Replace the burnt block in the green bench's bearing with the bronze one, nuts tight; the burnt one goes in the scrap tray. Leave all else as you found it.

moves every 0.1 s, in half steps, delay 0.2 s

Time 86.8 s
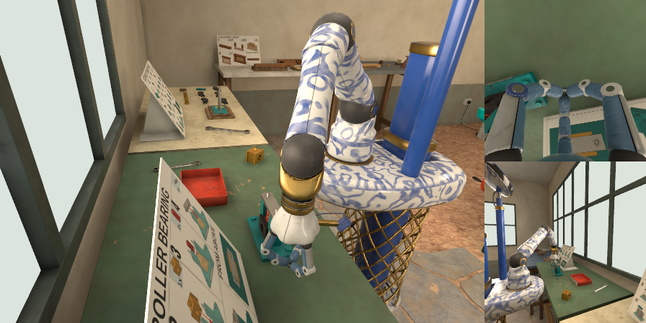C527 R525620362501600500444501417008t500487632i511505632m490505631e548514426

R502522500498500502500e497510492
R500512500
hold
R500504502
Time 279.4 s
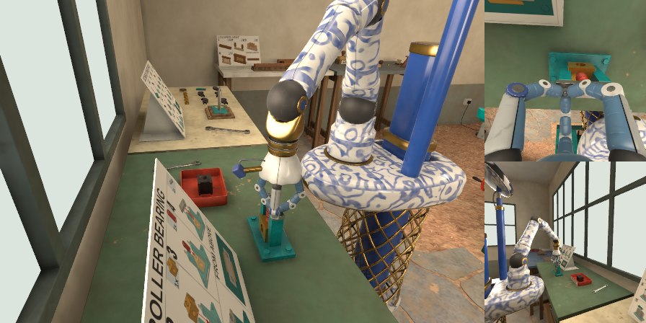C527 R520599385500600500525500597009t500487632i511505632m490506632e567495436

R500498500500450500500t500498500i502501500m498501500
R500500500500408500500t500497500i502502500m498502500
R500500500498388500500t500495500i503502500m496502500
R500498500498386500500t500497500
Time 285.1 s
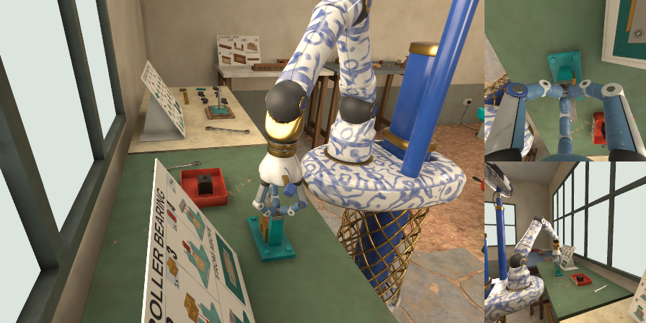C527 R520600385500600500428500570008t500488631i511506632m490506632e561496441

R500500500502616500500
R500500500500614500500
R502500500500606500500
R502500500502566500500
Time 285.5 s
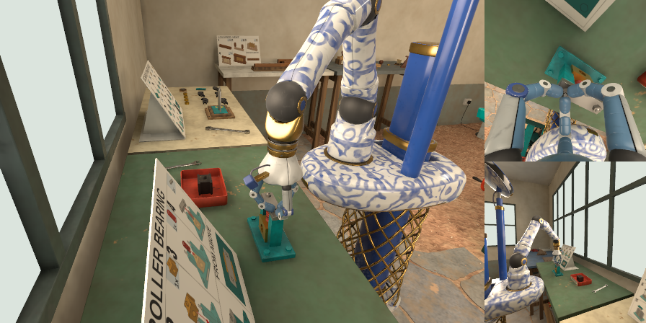C527 R520600385500600500496500600008t500487631i510506632m489505632e565496438

R500500500502524500500
hold
Rt500502499i495497497m505498497
Rt500501499i497498498m503499498
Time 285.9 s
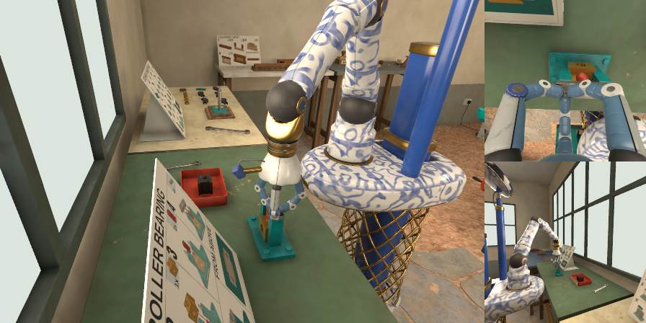C527 R520600385501600500526500597008t500487631i510506632m490505632e567496436

R500500500500498500500t500501500i499499500m501499500
R500498500500496500500t500499500i501500500m499500500
R500496500500496500500t500499500i501501500
R500496500500488500500t500498499i501501499m499501499
R500498500500448502500t500497499i502501499m498501499
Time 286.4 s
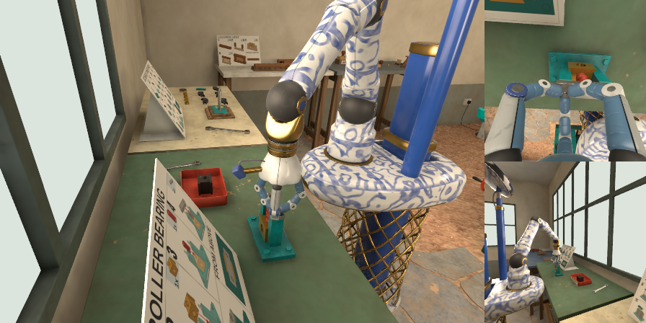C527 R520599385501600500524500597011t500486632i512507633m488506633e567496436

R500500500498408502500t500496500i503502500m496502500
R500500502498390500500t500497501i504502500m496503500
R500498502500386500500
R500498500500384500500t500499501i502501500
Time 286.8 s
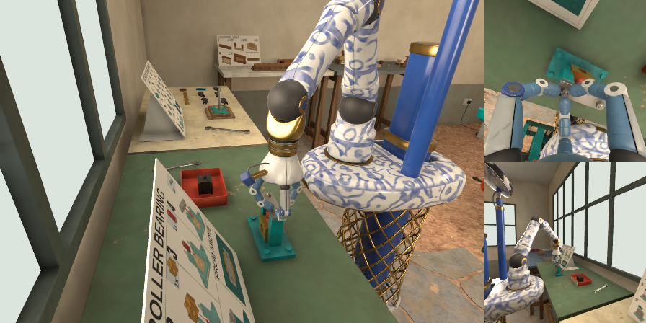C527 R520599385500600500467500594018t500482631i514509632m485508632e564495439

R500500500498386500500m499501501
R500500500498386500500
R500498500500384500500
R500500500500384500500
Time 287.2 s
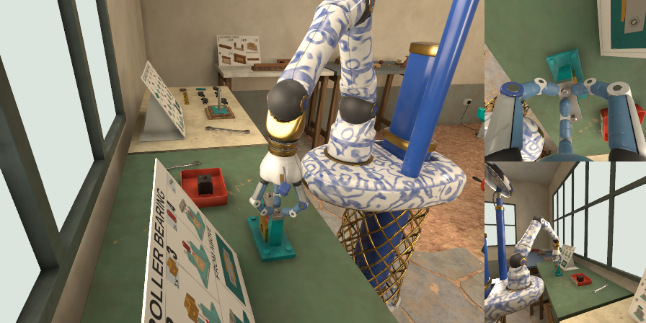C527 R520599385500600500407500536022t500481632i516509632m484510632e561495442

R500500500498386500500
R500500500498386500500
R500500500500384500500
R498500500500386500500
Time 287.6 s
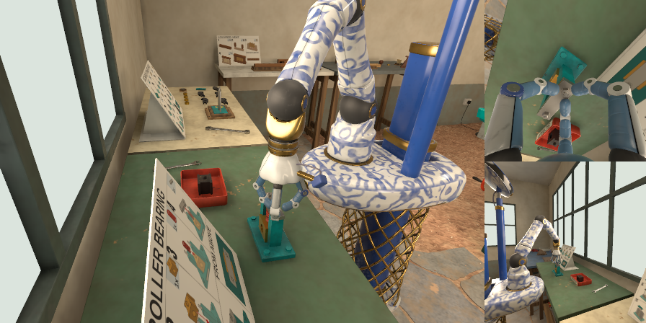C527 R520599385500600500413500451022t500481632i516509632m483510633e557496445

R500500500500386500500
R500500500498386500500
R500500500498386500500
R500500500500386500500e470510520
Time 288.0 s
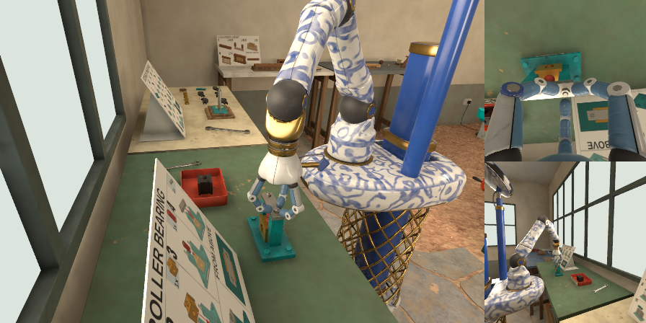C527 R520599385500600500480500402022t500481632i516509632m483510633e552497448

R500498500500386500500
R500500500498386500500
R500500500498384500500
R500500502498384500500
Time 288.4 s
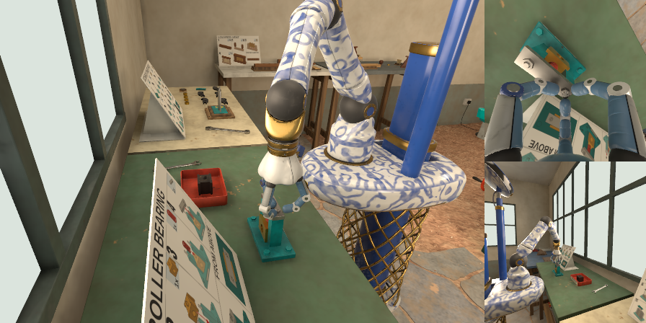C527 R520599385500600500562500421022t500481632i516509632m483510633e546499452

R500500500498386500500
R500500500498386500500
R500500500498394500500
R500500502498434500500
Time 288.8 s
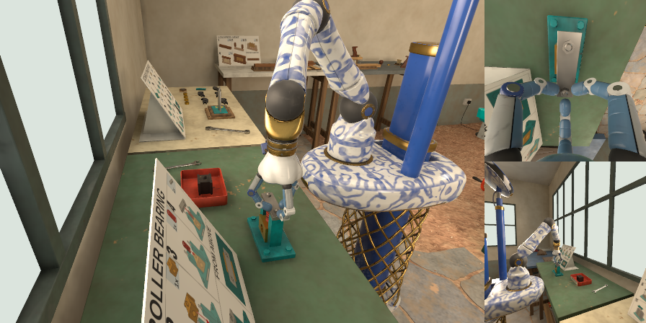C527 R519599385500600500600500497022t500481632i516509632m483510633e539503455

R500500500500476500500
hold
hold
R502502502t500503500i498499500m502498500
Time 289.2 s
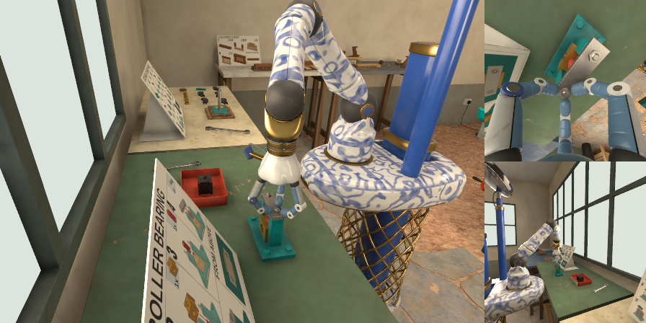C527 R519599385500600500596499527022t500481632i516509632m483510633e537505457

R502502502500504500500t500505500i496498500m504497500
R500502500t500505500m505497500
R500500500500504500500t500504500i496498500m505498500
R500500500500504500500t500504500i496498500m505498500
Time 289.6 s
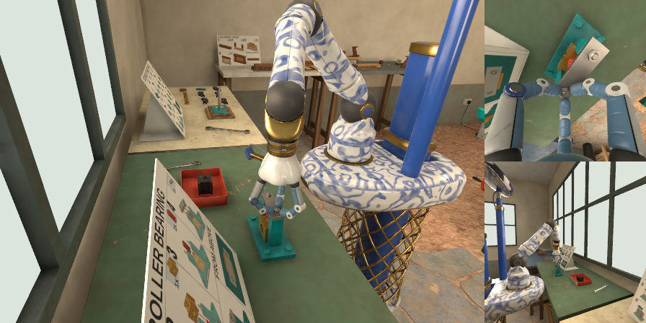C527 R520600385500600500597499525014t500486632i513508632m487507633e537505456

R500500500500512500500t500499500i496498500m505497500
R500500500500550500500t500500499i500499500m501499499
R500500500502592500500t500503498i497498498m503498497
R500502500502610500500t500505497i495497495m506496494
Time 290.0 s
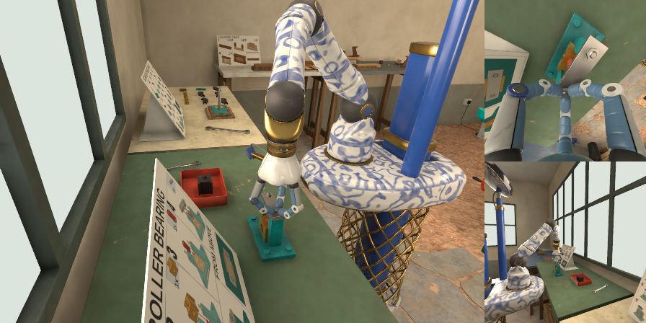C527 R520600385500600500600500498010t500486633i512506633m489506634e539503456

R500500500502614500500t500506497i493497495m507495494
R500500500502614500500
R500500500502616500500
R500500500502614500500
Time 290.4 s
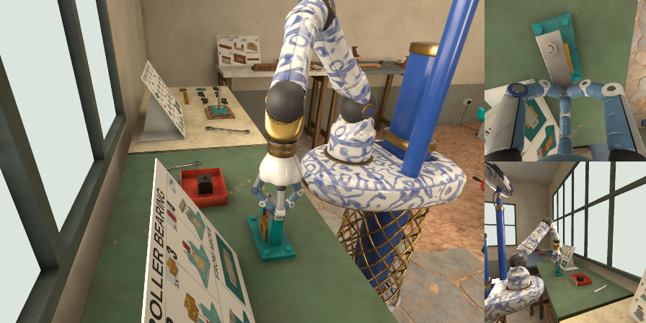C527 R520600385500600500571500430008t500487632i510506631m490506632e545500451

R500500500502616500500
R500500500500614500500e519492489
R500500500500614500500
R500500500502614500500
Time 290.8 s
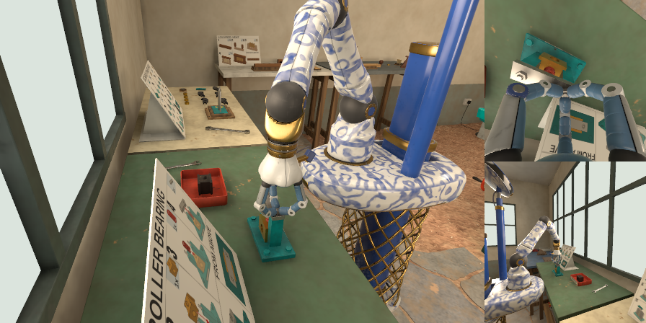C527 R520600385500600500493500400008t500488632i510506631m490506632e550498448

R500500500502614500500
R500500500500614500500
R500500500500616500500
R500500500502614500500
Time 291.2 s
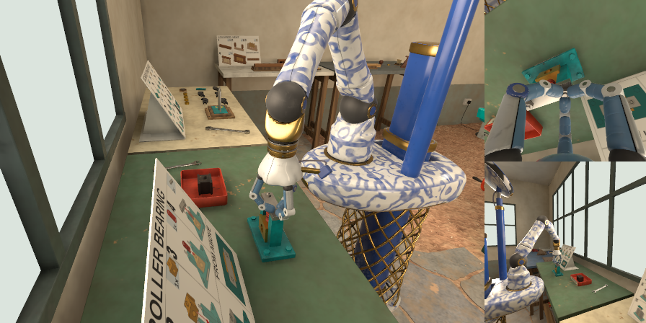C527 R520600385500600500419500441008t500488632i510506631m490506632e555496445

R500500500502614500500
R500500500500614500500
R500500500500614500500
R500500500500614500500
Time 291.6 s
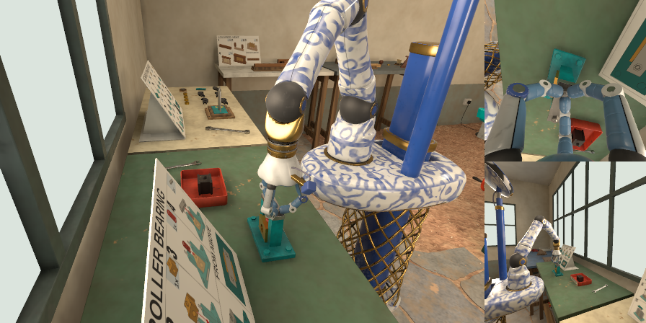C527 R520600385500600500403500523008t500488632i510506631m489506632e560496441

R500500498502614500500
R500500498502614500500
R500500498500614500500
R500500500500614500500
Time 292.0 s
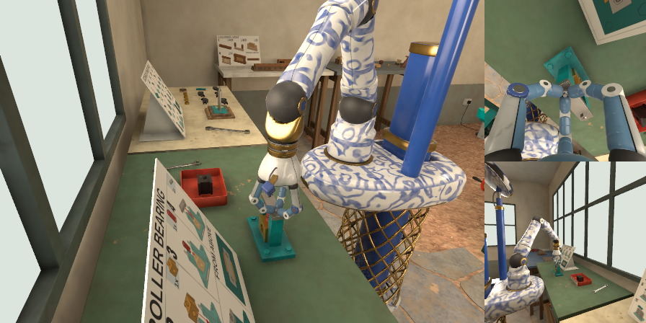C527 R520600385500600500454500589008t500488632i510507631m489506632e564496438

R500500500502606500500
R500500498502566500500
R500500498500524500500
Ri495495496
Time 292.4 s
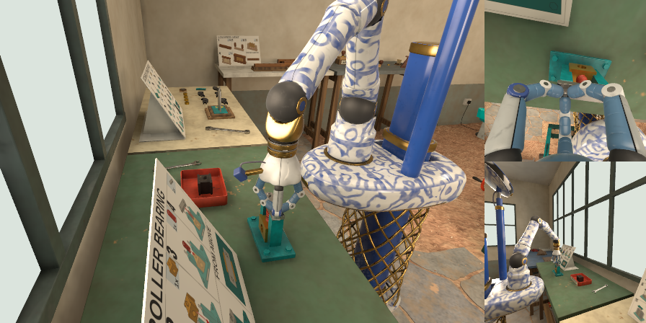C527 R520600385500600500525500597008t500488632i510507632m489506632e567496435

hold
Rt500503498i496496497m506497496
R500500500500496500500t500501499i499499499m502499499
Rt500499500i500501500m499500500
R500496500500496500500t500499500i501501500m499501500
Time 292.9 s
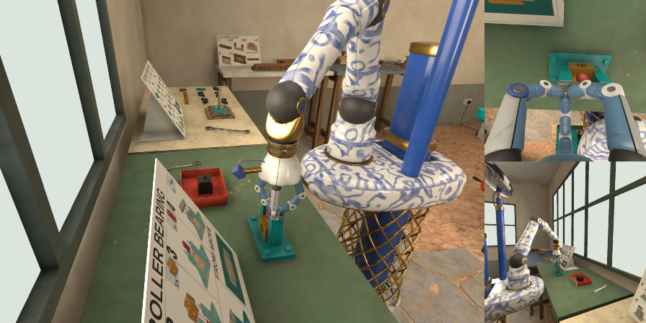C527 R520600385500600500525500597008t500488632i510507632m489506632e567496436

R500494500500488500500t500498500i502501500m498501500
R500496500500448500500t500497500i502501500
R500498500500406500500t500495500i504502500m496502500
R498500500500388500500t500496500m496502500
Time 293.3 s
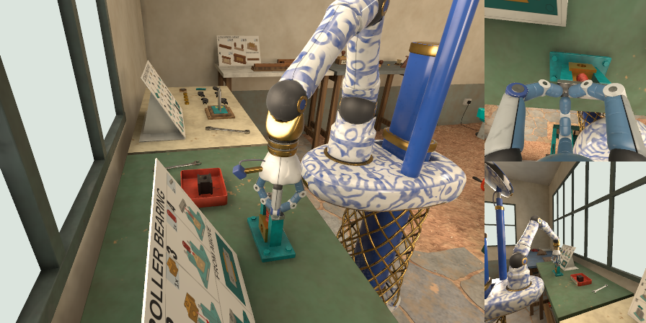C527 R520599385500600500508500600013t500486632i512508632m487507633e567496436

R500500500498386500500i503501500
R500500502498384500500
R500500502498386500500i501500501
R500500500498384500500
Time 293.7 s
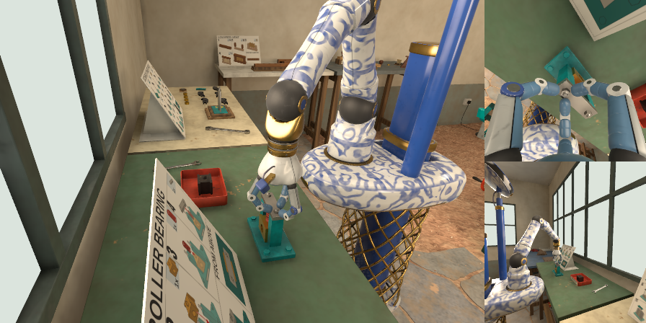C527 R520599385500600500430500572021t500482632i516510632m484509633e563495439

R500500500498384500500e474502518
R500500500500386500500
R500500500500386500500
R500500500498386500500
